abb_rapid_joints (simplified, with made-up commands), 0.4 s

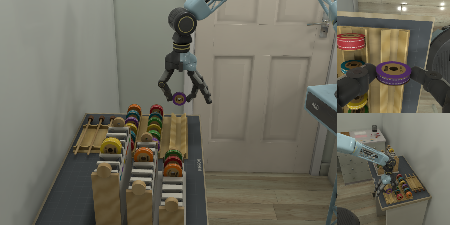R joints 87 49 59 114 -57 51 -161, 503 -409 110, 2 -2 -100, -97 25 -2, 46, tips 0 -36 175, 30 106 171, 0 33 178, -30 106 170. Torso joints 556. Base. Camera 854 929 727, -20 -87 -44, -97 23 0
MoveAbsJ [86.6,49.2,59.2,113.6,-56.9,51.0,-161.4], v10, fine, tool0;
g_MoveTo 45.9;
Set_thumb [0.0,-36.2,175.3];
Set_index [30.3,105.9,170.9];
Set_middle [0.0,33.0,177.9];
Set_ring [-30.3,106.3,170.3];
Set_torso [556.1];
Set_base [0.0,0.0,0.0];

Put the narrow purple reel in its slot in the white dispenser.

MoveAbsJ [82.9,43.4,61.9,122.5,-58.0,44.0,-149.3], v300, fine, tool0;
g_MoveTo 30.8;
Set_thumb [0.0,-26.8,173.4];
Set_index [30.3,96.4,175.7];
Set_middle [0.0,18.5,173.9];
Set_ring [-30.3,97.1,175.1];
Set_torso [555.3];
